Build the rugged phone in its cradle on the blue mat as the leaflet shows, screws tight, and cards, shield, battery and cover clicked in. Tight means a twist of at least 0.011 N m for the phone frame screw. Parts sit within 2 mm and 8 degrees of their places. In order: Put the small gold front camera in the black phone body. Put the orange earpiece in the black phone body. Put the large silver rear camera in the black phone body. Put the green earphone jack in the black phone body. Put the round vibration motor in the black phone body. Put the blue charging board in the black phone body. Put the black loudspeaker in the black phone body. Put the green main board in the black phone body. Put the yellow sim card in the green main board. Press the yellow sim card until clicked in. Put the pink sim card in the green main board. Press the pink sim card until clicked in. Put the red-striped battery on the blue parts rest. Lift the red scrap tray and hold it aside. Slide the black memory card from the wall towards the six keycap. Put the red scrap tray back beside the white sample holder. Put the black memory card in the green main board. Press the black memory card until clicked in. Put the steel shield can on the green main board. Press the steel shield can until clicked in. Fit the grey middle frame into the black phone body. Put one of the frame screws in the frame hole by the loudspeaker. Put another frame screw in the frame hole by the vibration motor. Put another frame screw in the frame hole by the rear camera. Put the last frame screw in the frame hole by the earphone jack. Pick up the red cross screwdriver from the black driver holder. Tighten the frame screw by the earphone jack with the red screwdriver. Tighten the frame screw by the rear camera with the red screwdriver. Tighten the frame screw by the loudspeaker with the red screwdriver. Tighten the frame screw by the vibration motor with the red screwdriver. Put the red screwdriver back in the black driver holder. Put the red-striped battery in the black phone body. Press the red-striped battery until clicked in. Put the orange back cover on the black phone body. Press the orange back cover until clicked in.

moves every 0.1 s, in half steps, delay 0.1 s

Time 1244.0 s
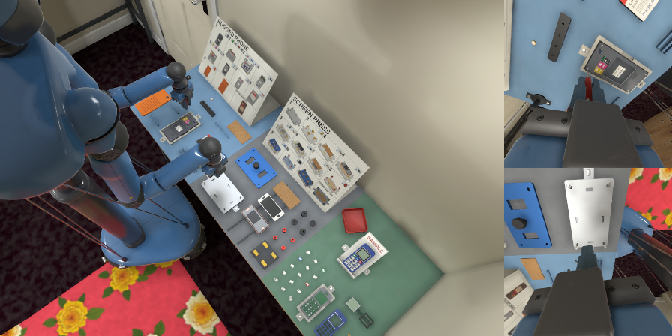C567 R466826384500600499431499427000e391788346 L427835472500600500455500411014e348788441

L498500499500388500500
L498500499500388500500
L497502501500388500500
L496502499500388500500
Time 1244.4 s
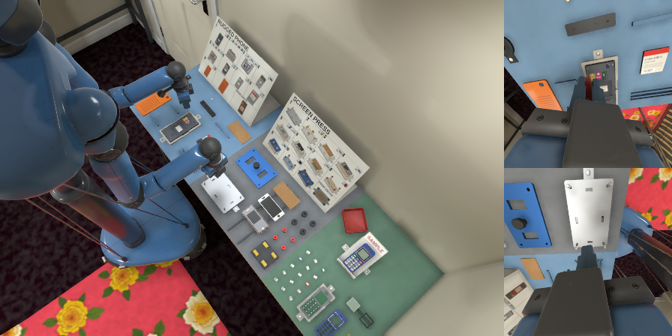C567 R466826384500600499431500427000e391788346 L427835473500600500538500408014e348788441

L496502499500388500500
L497502498500386500500
L497502498500388500500
L497502498500388500500
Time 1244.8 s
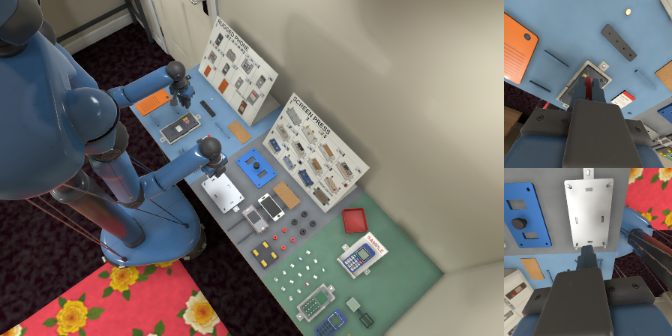C567 R466826384500600499431500427000e391788346 L427835473500600500595500469014e348788441

L496502499500388500500
L495502497500388500500
L495502497500388500500
L495502497500388500500
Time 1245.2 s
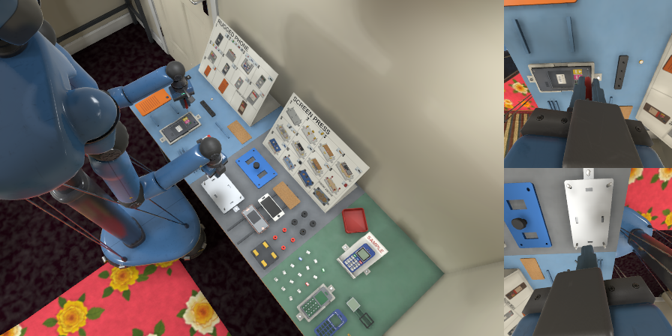C567 R466826384500600499431499427000e391788346 L426835473500600500585500552014e347788441

L496500495502386501500
L499500494502386501500
L498502496500396500500
L497506498500436500500
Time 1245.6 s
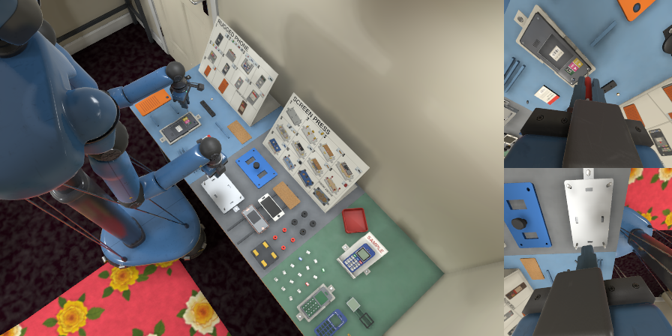C567 R466826384500600499431500427000e391788346 L426835473500600500516500599014e347788441

L497506498
L495506497501496498500
L495508497
hold
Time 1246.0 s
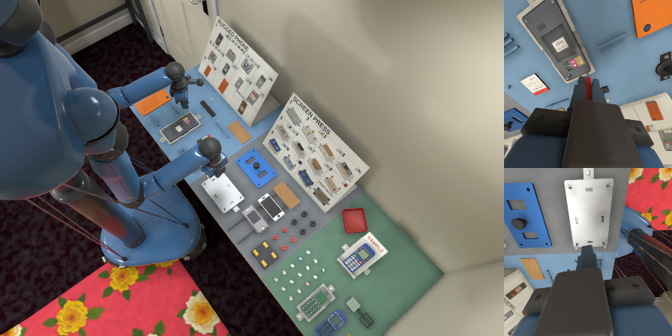C567 R466826384500600499431500427000e391788346 L426835473501600500497500600014e347788441

hold
hold
L498508499499520502500
L498508499499554502500
L498508496500578500500
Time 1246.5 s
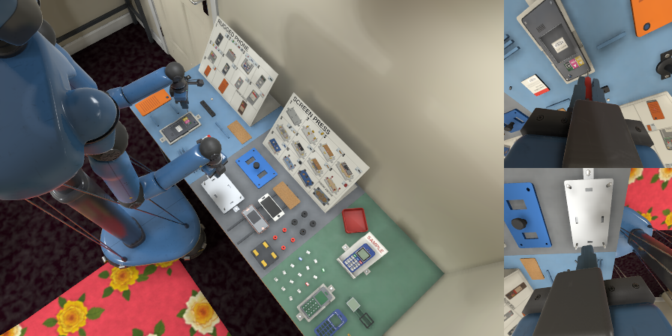C567 R465826384500600499431500427000e391788346 L426835473500600500503500600014e347788441

L499508497500584500500
L499508497500586500500
L499508497500586500500
L498508499500584500500
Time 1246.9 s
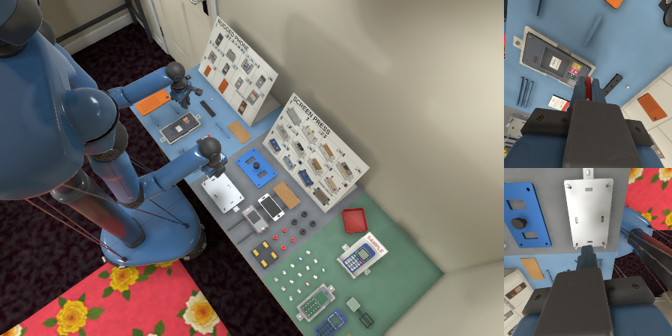C567 R465826384500600499431500427000e391788346 L426835473500600501559500581014e347788441

L497506501498584499500
L497508501498586499500
L498508499500586500500
L498506496502584501500
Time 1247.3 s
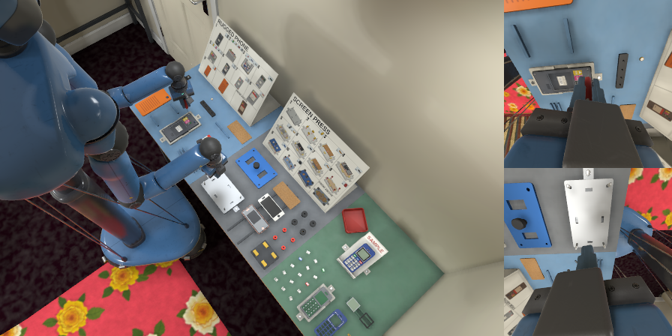C567 R465826384500600499431500427000e391788346 L426835473501600500596499530014e347788441

L496508495502584501500
L498508496499586502500
L498508496499586502500
L499508494499584502500
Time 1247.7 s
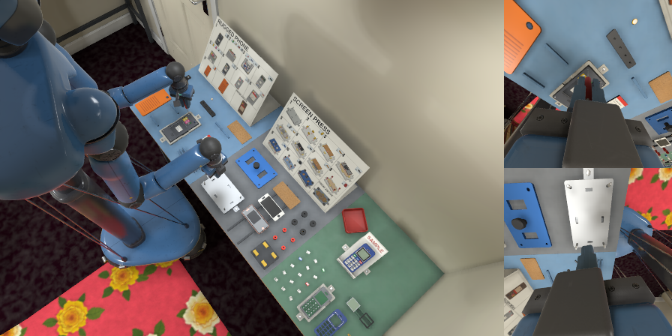C567 R466826384500600499431500427000e391788346 L427835473501600500594499467014e347788441

L499508494499584502500
L499508494499586502500
L497508493500586500500
L496508495500584500500
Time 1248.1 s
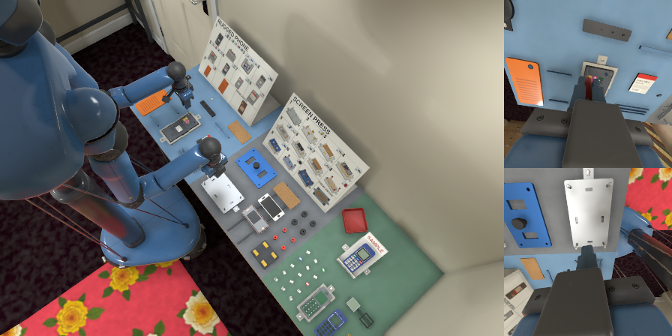C567 R465826384500600499431500427000e391788346 L427835473500600500556500417014e348788441

L498508496499586502500
L497508498499586502500
L495508497500584500500
L495508497500584500500
